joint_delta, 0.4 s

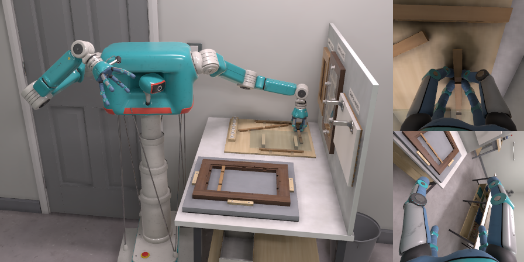R joints 66 42 -24 123 77 -84 87, 430 -62 1246, 41 67 -62, 91 -23 34, 126, tips 0 -73 123, 72 0 123, 0 72 123, -72 0 123. L joints -45 43 58 60 62 -82 -128, -130 774 822, 0 1 -100, -61 79 0, 16, tips 0 14 123, 16 0 122, 0 -16 123, -14 0 122. Torso joints 512. Base. Camera 1961 221 1769, -91 0 -41, 1 100 -1

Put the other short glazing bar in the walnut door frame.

R500500500500500500500500r500500500 L521539513417501500534485t500483490i478500487m500524485r522500486 B500500500
